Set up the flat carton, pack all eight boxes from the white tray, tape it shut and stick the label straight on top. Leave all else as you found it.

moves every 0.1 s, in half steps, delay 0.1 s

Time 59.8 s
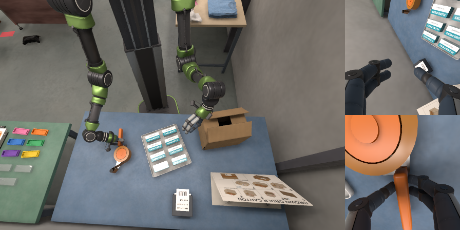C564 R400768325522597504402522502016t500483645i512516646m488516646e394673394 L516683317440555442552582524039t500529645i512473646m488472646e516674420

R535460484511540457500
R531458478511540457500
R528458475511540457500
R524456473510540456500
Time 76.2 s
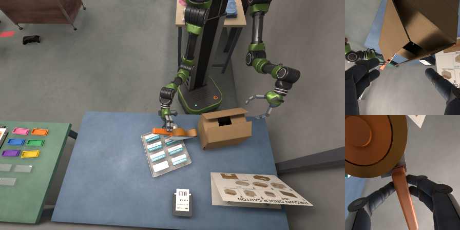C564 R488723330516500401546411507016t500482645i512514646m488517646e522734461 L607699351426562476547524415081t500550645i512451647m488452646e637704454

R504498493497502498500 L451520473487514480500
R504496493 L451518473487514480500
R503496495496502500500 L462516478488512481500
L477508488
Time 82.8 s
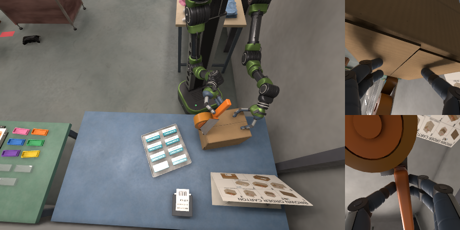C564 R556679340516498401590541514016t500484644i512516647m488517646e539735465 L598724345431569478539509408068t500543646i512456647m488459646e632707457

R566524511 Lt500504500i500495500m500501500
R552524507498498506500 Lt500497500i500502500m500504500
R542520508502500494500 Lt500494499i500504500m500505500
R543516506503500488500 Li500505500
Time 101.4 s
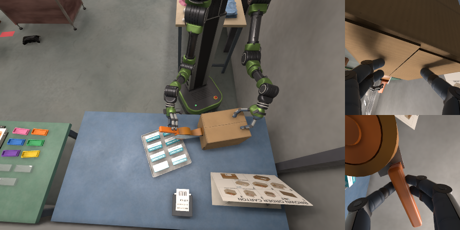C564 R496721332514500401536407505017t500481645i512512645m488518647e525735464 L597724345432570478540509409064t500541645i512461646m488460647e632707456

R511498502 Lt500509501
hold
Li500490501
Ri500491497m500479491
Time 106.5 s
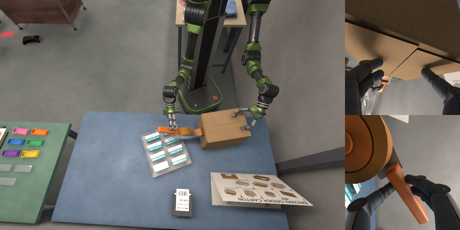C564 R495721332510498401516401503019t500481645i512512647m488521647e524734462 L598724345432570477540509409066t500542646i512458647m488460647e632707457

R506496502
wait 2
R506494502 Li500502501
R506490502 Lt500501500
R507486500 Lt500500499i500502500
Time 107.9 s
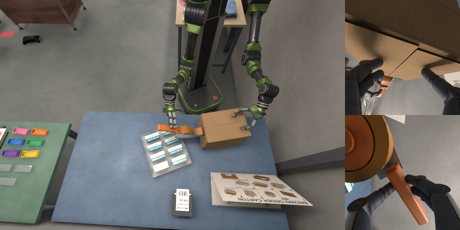C564 R495712332512499401522403504018t500481645i512512647m488520647e523733459 L598724345432570478540509409066t500542645i512458647m488460647e632707457

R508448498497492538500 Lt500498501i500505500
R518432502495494549500i500493497m500474488
R530416505493496557500 Li500506500
R548406507489498562500 Lt500498500
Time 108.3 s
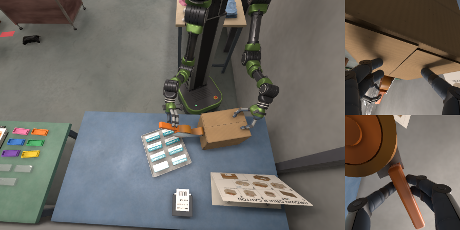C564 R498702332516501401548413507017t500482645i512514647m488520646e523732456 L598724345432570477540509409066t500542646i512458647m488460647e632707457

R563400509487500565500
R575406512488500568500 Li500507500
R584414513488502568500
R593428514489502569500
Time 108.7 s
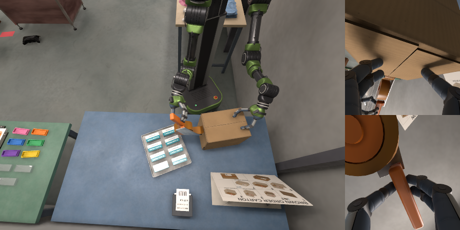C564 R509686334516501401579440513017t500482644i512514647m488519646e527732454 L598724345432570477540509409066t500542646i512458647m488460647e632707457

R599438515488500568500 Li500508500
R605452517487500570500t500522490i500490497
R610460517487500570500 Lt500497500
R614472518488500571500
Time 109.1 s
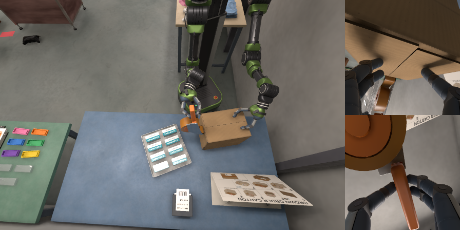C564 R527677336516500401596478515016t500483644i512515647m488518646e533733456 L598724345432570477540509409066t500542646i512458647m488460647e632707457

R614480518488500571500i500488496m500477490 Li500509500
R616494519488500571500
R614502518487498570500
R605510517488498564500t500521491i500486495m500479490 Lt500496500
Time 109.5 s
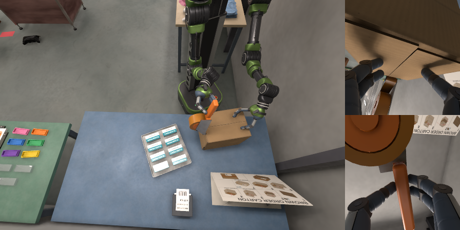C564 R547675340515501401597521515016t500483644i512516647m488517646e539734461 L597724345432570477540509409066t500542645i512458647m488460647e632707457

R590514514490498557500 Li500510499
R567512509492500542500
R548510507495500530500
R526504504497500517500
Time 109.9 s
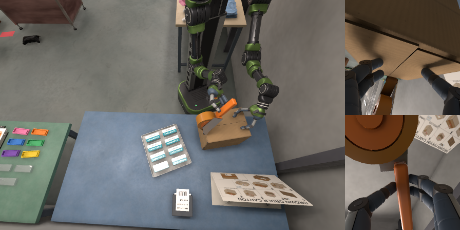C564 R560677342515500401587548514016t500484644i512517648m488517645e540735465 L597724345432570477540509409066t500543645i512458646m488460647e632707457

Rt500520491i500484494 Lt500495500i500511500
R503500502498498503500
R500500500498498503500
R500498500
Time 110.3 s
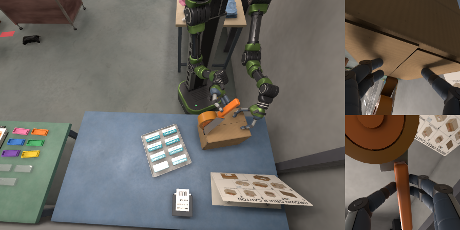C564 R561678342516500401585551514016t500484644i512517648m488517645e540735465 L597724345432570477540509409066t500542645i512458646m488460647e632707457

Li500512499
hold
R502498504 Lt500494500
R503496507
R507496511 Li500512500
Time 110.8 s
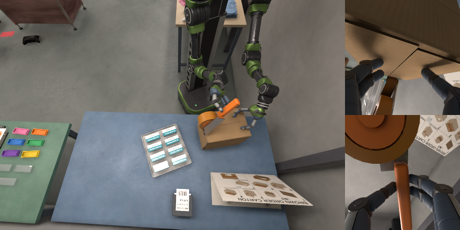C564 R561678342516500401585551514016t500484644i512517648m488517645e540735466 L597724345432570477540509409066t500542645i512459646m488460647e632707457

R509496515500500500500
R511498516500500496500 Li500513500
R509502515501502491500i500483493m500480491
R510504511502502485500
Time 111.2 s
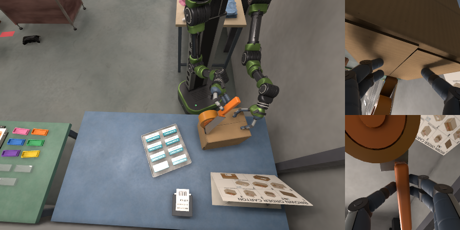C564 R563677344516500401586549514016t500484644i512517648m488517645e540735467 L597724345432570478540509409066t500542645i512459647m488460647e632707456

R510506506505500482500
R510506504504500479500 Lt500494501
R508506503506500480500
R508506503503500483500
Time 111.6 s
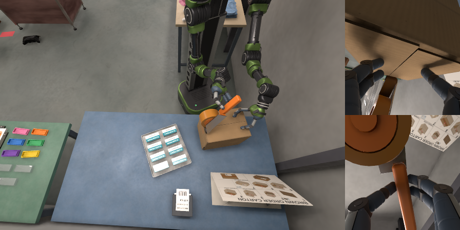C564 R564678346515500401591540514016t500483644i512515647m488518645e541735466 L598724345432570478540509409065t500542646i512459647m488460647e632707456

R507504500503500488500 Lt500494500i500512499
R503504499
R501504498i500486494
hold
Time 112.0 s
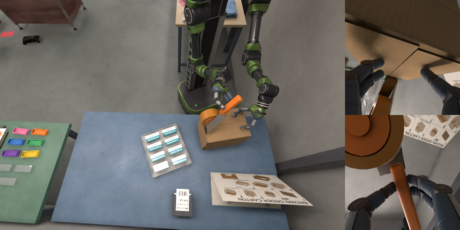C564 R565678346515500401593535514016t500483644i512515647m488518646e541735466 L598724345432569477540509409064t500541646i512460647m488460647e632707457

hold
R500502496503500499500
R500500493506498502500
R501496487508498505500 Lt500495499
R501490484510496511500
R499488483512496515500
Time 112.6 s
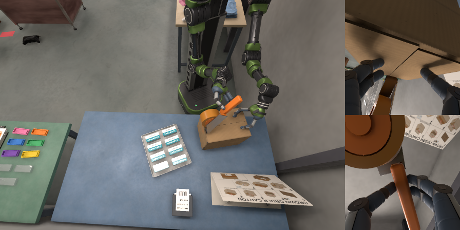C564 R565678345516503401592537516016t500483644i512515647m488518646e542734464 L597724345432569478540510409063t500540645i512460647m488460647e632707456

R497486486513496517500 Lt500497500i500511499
R494488494511498516500
R493494503506498513500t500519492i500483493 Lt500498500i500511499
R495500508504500505500
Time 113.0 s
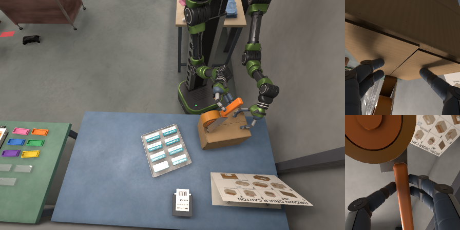C564 R564676343517512402587545521016t500483644i512517647m488517645e543734461 L597724345432570478540510409062t500539645i512460647m488460647e632707456

R495506511502500497500 Lt500499501
R499508509502502489500 Lt500499501i500510499
R501512506501502484500 Lt500499501
R506512502502502482500 Lt500500501
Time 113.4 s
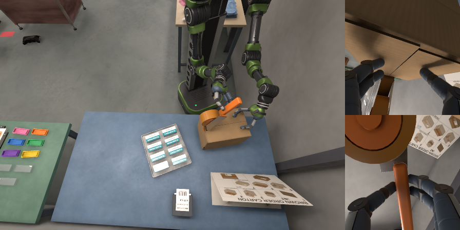C564 R564677344517512402588542521016t500483644i512516647m488516645e543734462 L597724345432570478540510409063t500540645i512461646m488460647e632707457

R509512501503502483500
R512510500505502484500
R514510500504502486500t500521491i500486494m500480492 Li500508500
R514508500 Lt500501500
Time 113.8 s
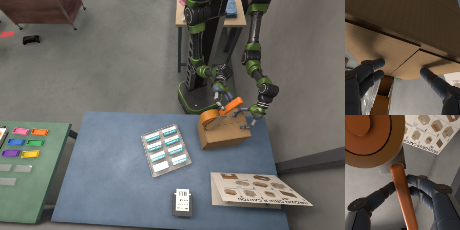C564 R565677345518512402592534520016t500482645i512514646m488517645e544734461 L597724345432569477540509409063t500540646i512461646m488460647e632707457

R516506501503500492500 Li500507500
R513504501502500494500
R509504501502500494500 Lt500501500
Lt500502500i500506500
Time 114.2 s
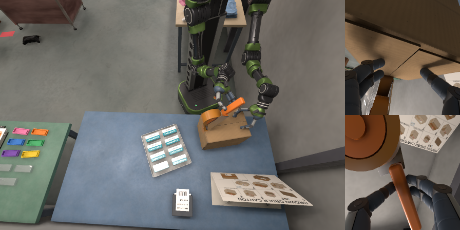C564 R568678345518511402593531520016t500482645i512513646m488518646e544734461 L597724345432570477540509409063t500540645i512461646m488460647e632707457

R503504499
Li500505501
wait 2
R504504498 Lt500502501i500504501
R508504498
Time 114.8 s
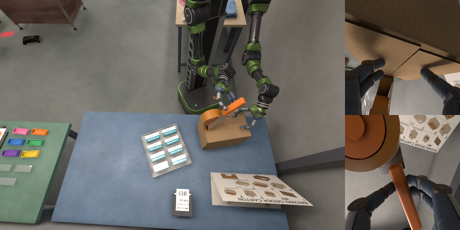C564 R568678345518511402593531520016t500482645i512513646m488518646e544734461 L597724345432570478539510409063t500541645i512462646m488460647e632707456

R514506500500502496500 Lt500503501i500503501
R522506502
R529506502500502496500 Li500502500
R533506500499502497500i500488495
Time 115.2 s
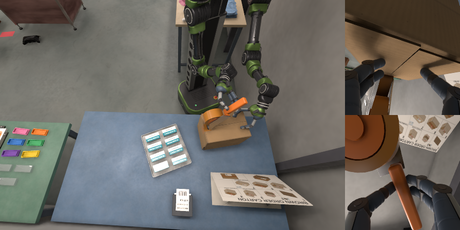C564 R571678346517511402593531519016t500482645i512513646m488518646e546733461 L597724345432570478539510409063t500541646i512462647m488460647e632707456

R536506499499502497500 Li500501500
R535508501498504496500 Li500501501
R537508502 Lt500504500i500500501
R537508502
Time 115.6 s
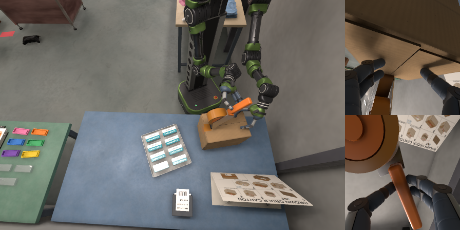C564 R577679346515509402593532517017t500482645i512513646m488519646e548733460 L597724345432569478540509409063t500541646i512462646m488460647e632707456

R535506501499502497500 Li500499501
R529506499
R523506501 Li500498501
R516506501
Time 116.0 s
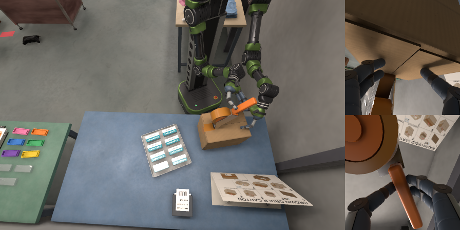C564 R582679346514509401593532516017t500482645i512513646m488519646e550732459 L597724345432569478539510409063t500541645i512462646m488460647e632707456

R510504499500500496500 Li500497501
Lt500505500
R501504498
Li500496501
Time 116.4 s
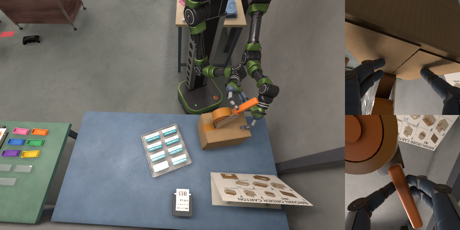C564 R583679346514508401593532515017t500482645i512513646m488519646e551732459 L597724345432569478539510409063t500541645i512462646m488460647e632707456

hold
Rm500477490 Lt500509500i500492501m500497500
R503504499 L501518506t500511500i500489501m500495500
R507504500 L503510507t500512500i500488501m500496500
R513504501 L515496510503498499500t500512500i500487500
R519504503 L530480512i500491500
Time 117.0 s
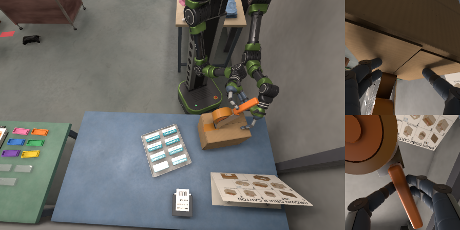C564 R584679346514508401593532516017t500482645i512513646m488519646e551732459 L598724346432570478539510409077t500547645i512452647m488456647e632707457

R524504503 L555458514504498500500i500501499
R527502505 L575436516503500499500t500499500i500505500
R528502508 L595422518506502499500t500494500
R530502509499500497500 L604416519508504498500t500493500
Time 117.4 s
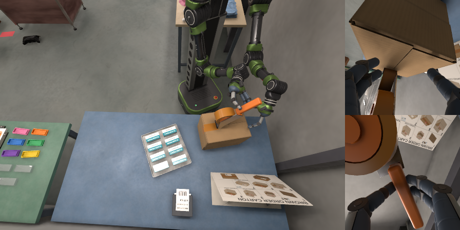C564 R588679347514508401593532516017t500482645i512513646m488519646e553732459 L610715348432571479540511409080t500551645i512453647m488456647e637706456

R531504508 L608404516510506499500i500502500
R532506506501500498500 L606392515511508498500
R535506505 L597380514512508500500
R536504506 L587370515512506500500
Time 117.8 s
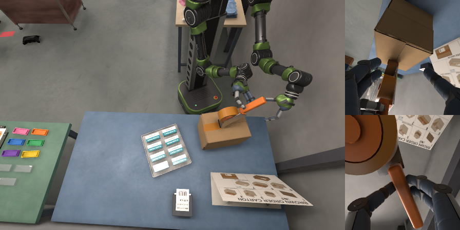C564 R593680348513508401593534515017t500482645i512513646m488519646e555731458 L628697351432572486537517409074t500547645i512455647m488456647e647696449

R542504508 L573364515513504501500
R549504509499500497500 L562358513512502503500
R557504510 L549358509512500503500
R564506512501500498500 L536362506511498502500
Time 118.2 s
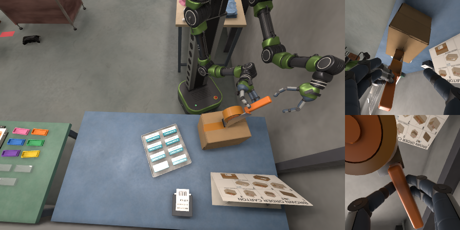C564 R601680349513508401593535515017t500482645i512513646m488519646e559729457 L640673353431572492535524410074t500547645i512455647m488456647e655679441

R568504512 L521370501509496501500
R570506513 L505384496509494501500
R572506513499498497500 L489402488507492500500
R572506513 L474422481508490498500
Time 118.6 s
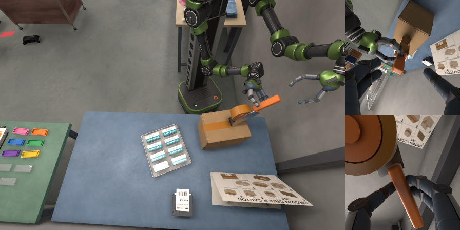C564 R613680351513508401592536515017t500482645i512513646m488519646e565727456 L642653352430571494538530412074t500547645i512455647m488456647e657661436

R571506512501498498500 L461446475508490495500
R571506512501500498500 L453468473509488494500
R569508510502500501500 L446492473509488494500
R570510513500500504500 L442512473510488492500
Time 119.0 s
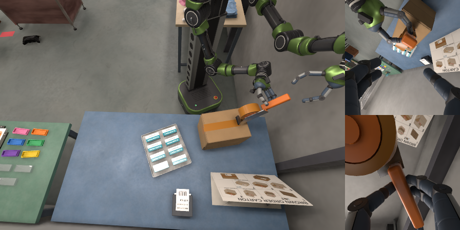C564 R625681353513508401592537515017t500482645i512513646m488519646e572724455 L635646347433574494544533417074t500547645i512455647m488456647e652651433

R568516512499498513500 L436532474511488490500
R564522512496498521500 L432544476509488489500
R560532510495498530500 L429554481509486489500
R557536510495500537500 L427558485507486488500
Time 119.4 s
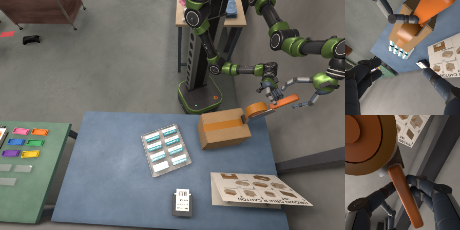C564 R637684355512508401586550514017t500482645i512513646m488519646e577721455 L624652342437578494552535422074t500547645i512455647m488456647e643650432

R556542509495500542500 L428564487506486487500
R555546511494498543500 L426566489505486489500
R550552510493498545500 L427568492503484488500
R547554511494498546500 L425568495502484489500
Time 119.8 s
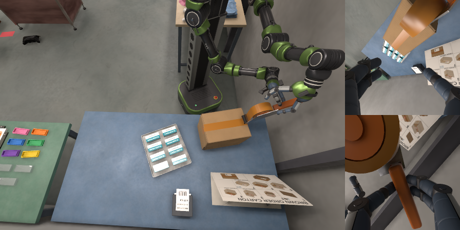C564 R646692356510507401569572512017t500482645i512514646m488519646e580720456 L612664340444582491561534429074t500547645i512455647m488456647e633655432

R541554510493498545500 L424570497500484488500
R538554507493498541500 L425570500500484488500
R529546506496500533500 L426570501499482487500
R523536505496500526500 L426572501499482487500
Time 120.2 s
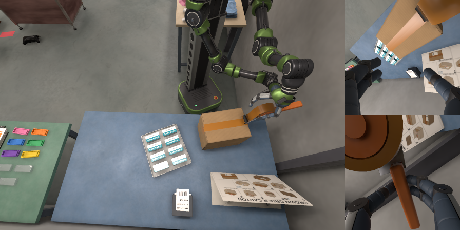C564 R653702357509506401548587509016t500482645i512514646m488518646e581719457 L599677339451586486570530435074t500547645i512455647m488456647e623663434

R514522504497500517500 L427572503497482486500
R508514503499498509500 L426572505496482488500
L426574508494484487500
R501500503 L426574508493484489500
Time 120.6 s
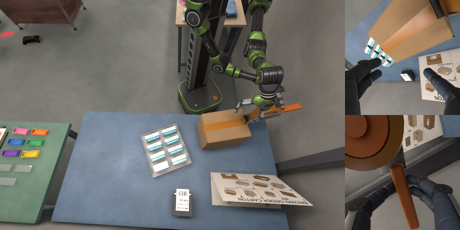C564 R655705357509505401540591508016t500483645i512514646m488518646e582719456 L587690338459589480579523443074t500547645i512455647m488456647e614669438

L428576509491484487500
L430578510491482487500
R501498503 L430580510491482487500
R502500504499500502500 L433582512490484489500
